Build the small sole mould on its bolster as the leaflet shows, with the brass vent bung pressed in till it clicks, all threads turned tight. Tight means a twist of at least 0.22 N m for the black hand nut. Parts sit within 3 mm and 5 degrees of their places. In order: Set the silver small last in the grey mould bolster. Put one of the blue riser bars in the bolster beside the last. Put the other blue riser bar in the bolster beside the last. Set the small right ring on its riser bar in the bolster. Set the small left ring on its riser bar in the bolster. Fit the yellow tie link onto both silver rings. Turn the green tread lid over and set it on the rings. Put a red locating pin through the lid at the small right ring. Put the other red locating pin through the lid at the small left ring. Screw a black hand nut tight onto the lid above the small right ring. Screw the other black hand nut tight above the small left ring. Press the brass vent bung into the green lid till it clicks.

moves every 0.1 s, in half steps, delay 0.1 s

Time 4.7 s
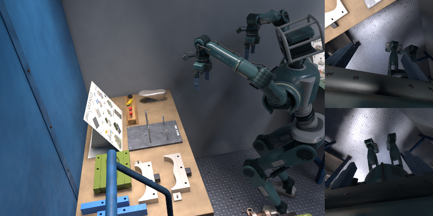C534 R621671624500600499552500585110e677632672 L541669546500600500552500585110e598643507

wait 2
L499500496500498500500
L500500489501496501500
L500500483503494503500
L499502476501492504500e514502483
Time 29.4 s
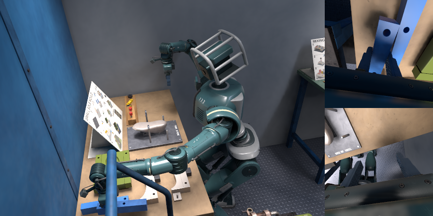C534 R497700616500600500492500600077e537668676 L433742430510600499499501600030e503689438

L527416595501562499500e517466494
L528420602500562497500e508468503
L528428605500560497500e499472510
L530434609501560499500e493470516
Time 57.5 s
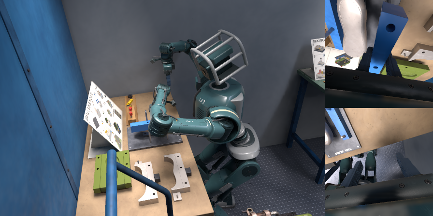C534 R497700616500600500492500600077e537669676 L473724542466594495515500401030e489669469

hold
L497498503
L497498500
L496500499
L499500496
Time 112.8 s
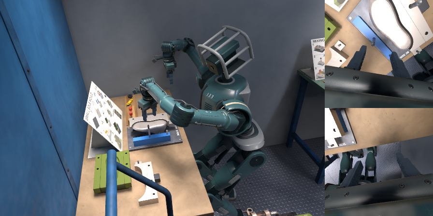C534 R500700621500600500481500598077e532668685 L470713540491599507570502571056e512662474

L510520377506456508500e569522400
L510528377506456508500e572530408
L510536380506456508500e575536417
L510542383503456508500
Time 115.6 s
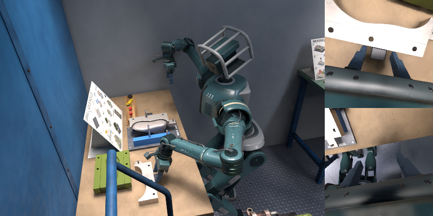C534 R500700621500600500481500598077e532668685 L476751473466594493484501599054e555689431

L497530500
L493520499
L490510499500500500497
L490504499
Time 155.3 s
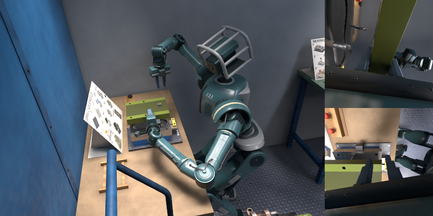C534 R488695592500600500591500542029e515653662 L470711551485500599500400500033e532723445

R537498441499440499503e476494459
R535502439499438499500e475496458 L504472504
R533504442500438500500
R530506445500440500500
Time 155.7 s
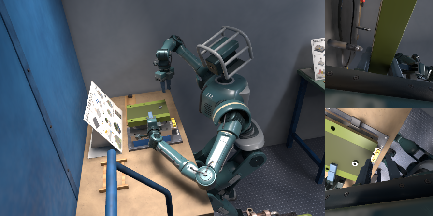C534 R495695579500600500562500578032e510652652 L471714551485500599500400500033e533727446

R528506446499440501500
R526510449499438501500
R523512455500440500500e480506458
R518510462500446500500e484506465
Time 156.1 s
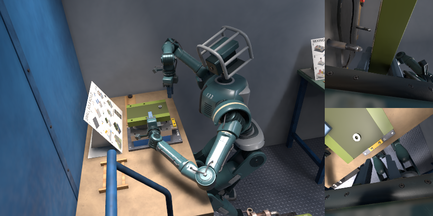C534 R501697568500600500520500598032e504653642 L471714551485500599500400500033e533727446

R516510470500456500500e484508473
R510506484500474500500
hold
hold
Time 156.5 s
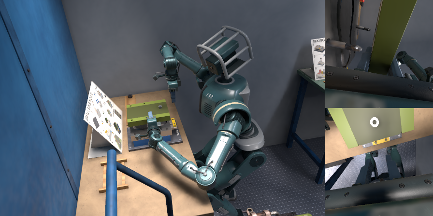C534 R503699561500600500488500599032e501654636 L471714551485500599500400500033e533726446

hold
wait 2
R506496500
hold
R506498500
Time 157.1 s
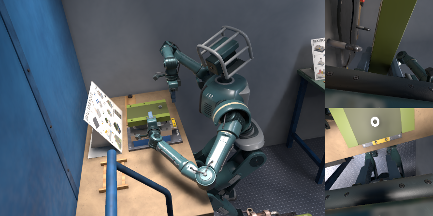C534 R504699561500600500488500599032e501654636 L471714551485500599500400500033e533727446

hold
hold
L504484501507500504500
L506492500504500501500
L506498500506500503500e508528508
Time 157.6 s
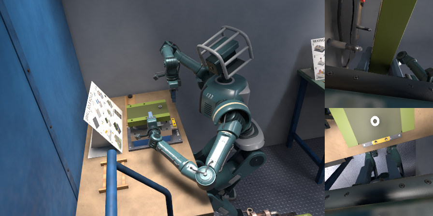C534 R504699561500600500488500599032e501654636 L471714551485502599500400502033e533726445

L503498500e510542513
L501498501e510538513
L500502500e510530510
L501506499e510524507
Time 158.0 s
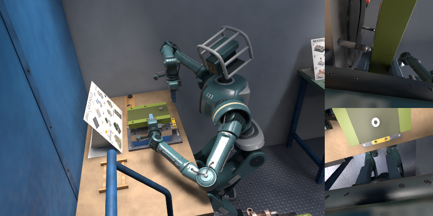C534 R504699561500600500488500599032e501654636 L471718551485503599499400503033e534729446

L501504499e510530510
L500500500e508528508
L500492500e506520508
Le504512504
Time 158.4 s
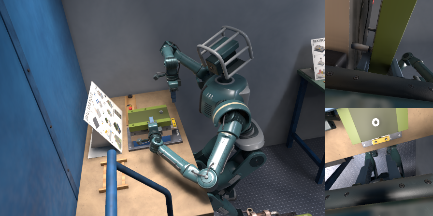C534 R504699561500600500488500599032e501654636 L471723551486502599500400502032e535732447

L500488500
L501488499
L504488499
L504488501
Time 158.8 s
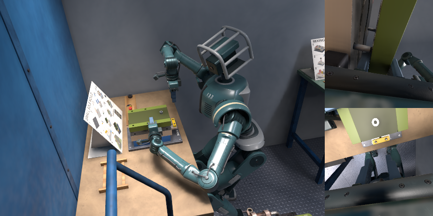C534 R504699561500600500488500599032e501654636 L471723551486501599500400501032e536733447

L503488503
L500490503
L497490503
L499490501
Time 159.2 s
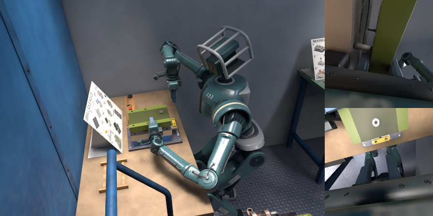C534 R504699561500600500488500599032e501654636 L471723551485501599500400501032e536733447

L499490499
L500478497
L503480497
L504480499
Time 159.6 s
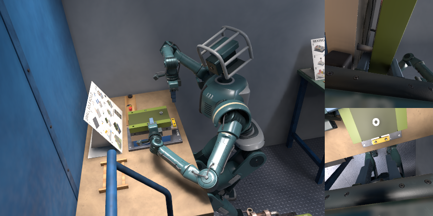C534 R504699561500600500488500599032e501654636 L471725551485504599499400504032e536732447

L506480500
L504480501
L501482504
L501482501
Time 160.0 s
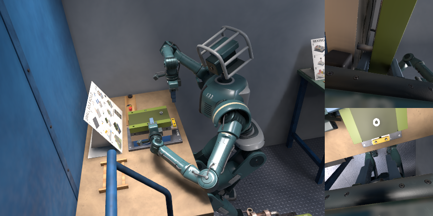C534 R504699561500600500488500599032e501654636 L471725551485504599499400504032e536732447

L500484500
hold
L501482499
hold
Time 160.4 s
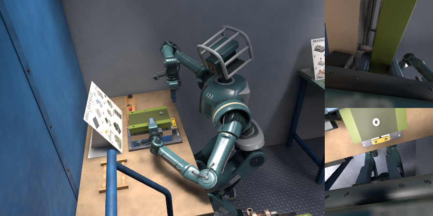C534 R504699561500600500488500599032e501654636 L471725551485504599499400503032e536733447

hold
R482514501
R459532501
R445544501
R441546503
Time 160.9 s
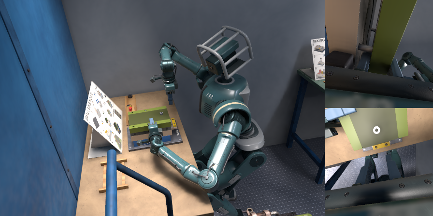C534 R498704562500600500488500599032e500657636 L471725551485504599499400503032e536733447

R443548503
R451548501500500500497e487526501
R472548500 Le504510504
R490546501
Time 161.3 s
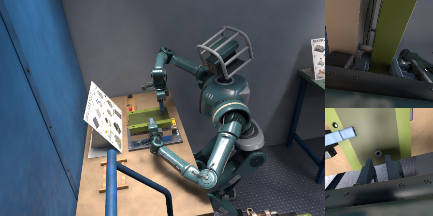C534 R486715562501600500488500599029e496664637 L471725551485504599499400503032e536733447

R500538500
R503524500
R503512500
hold
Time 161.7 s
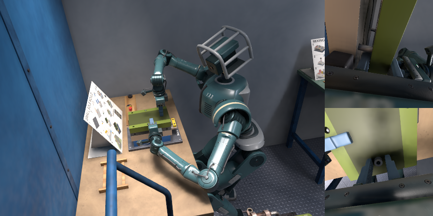C534 R485722562501600500488500599029e494667637 L471725551485503599499400503032e536732447

hold
R503500500499500501471
hold
hold
R503498503503500500500
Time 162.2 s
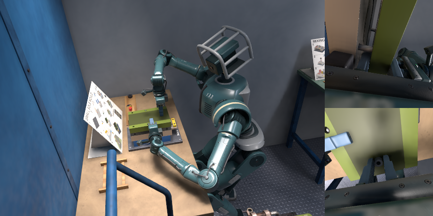C534 R485722562500600499488501599018e494667637 L471725551485503599500400503032e536732447

hold
hold
R503496503 L500482500507500504500
R503494503 L500494500504500501510
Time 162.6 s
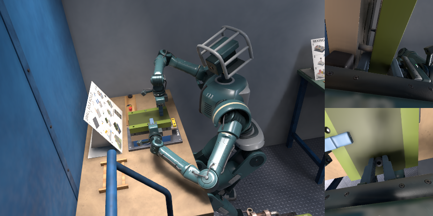C534 R485722562501600499488501599018e494668637 L471725551485503599499400503032e536732447

R503492503 L500496500501500501500
R503490503 L499502499499500501500
R503486503 L499502499
L499502496
L501502484
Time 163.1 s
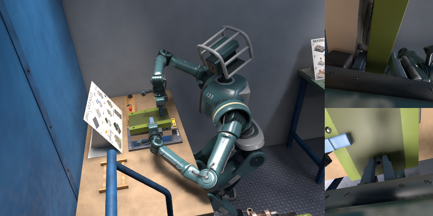C534 R485722562501600498488502599018e494668638 L471725551485504599499400504043e536732447

L504500470
L507500456e524484476
L509498446e530484473
L509496438e538498479
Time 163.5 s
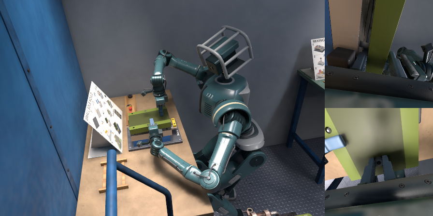C534 R485723562501600498488502599018e494668638 L472725547485503599500400503043e538731445

R503488503 L511492432e542500480
R503496503 L510470431e537494480
R504506504 L509444438e528484480
R503510503 L510452459
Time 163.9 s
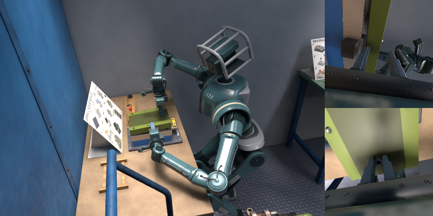C534 R485723562501600499488502599018e494668638 L474721534485503599500400503042e545730441

R503510503 L506456475
R501504501 L503472486
R501504501 L501490496
R501506501
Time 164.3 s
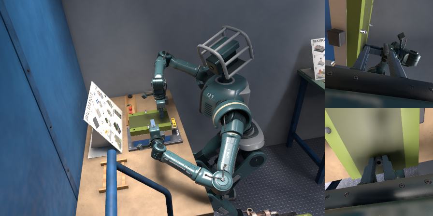C534 R485727562500600500488500599018e493670637 L475712528485504599500400504042e548726438

hold
hold
hold
R500500500500500500500
hold
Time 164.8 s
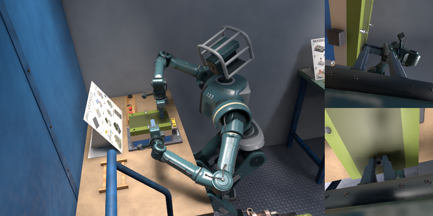C534 R485727562500600500488500599018e493670637 L475712528485504599500400504042e548727438

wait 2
R500500500500500500511 L506488475489502497500
R500498500 L513478445475502494500
R501488501 L524470419462504496500
R499472504501500501512 L537470407455506494500
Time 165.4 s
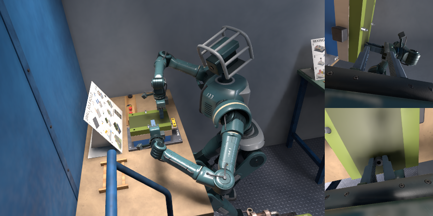C534 R485727562500600500488500599018e493670637 L476710522486513598498401513042e549721436

R486450517500500506500 L551470401452506494500
R467446532499498510506 L562476398449506494500
R439458555497498517500 L569484400448506496500
R421472571497500523500 L576490404448506496500
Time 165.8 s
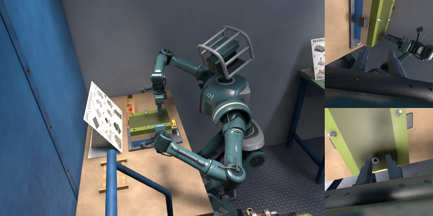C534 R482718565496600499487500599032e495667640 L486704501490547588495412547042e557707430

R414486580499500524500e524506566 L585498407446506494500
R411498583497498523500e525512565 L588506407443508494500
R411508580497498523500 L589514408441508494500
R412518579497498523504 L589522411439508496500
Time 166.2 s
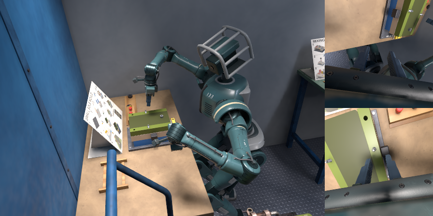C534 R464715582480598497486500599032e500668654 L504703480495578563495437578042e569698428

R415530579497498523500 L582534415436508496500
R418540576497500523500 L571542421435508497500e569472510
R424548571499500521500 L550546436443508497500e562474511
R431554564499500521500 L531542452453506499500e547472513
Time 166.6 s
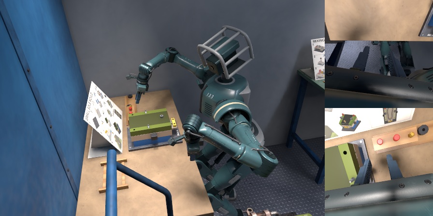C534 R445721599464593494485500599036e505676666 L521710462499598521498479598042e585691430

R445552549499500518500 L516526473473504499500e525480509
R462546535497500514500 Le511492503
R480526517
R493510504500500503500
